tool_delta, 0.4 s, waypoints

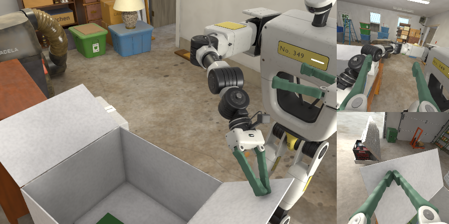R 233 573 497, 19 49 -85, -85 -36 -40, 0. L 341 373 733, -61 7 79, 79 0 62, 124. Camera 1885, 0 56 83, 100 0 0

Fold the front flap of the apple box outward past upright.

R496491514499502500500 L500500500
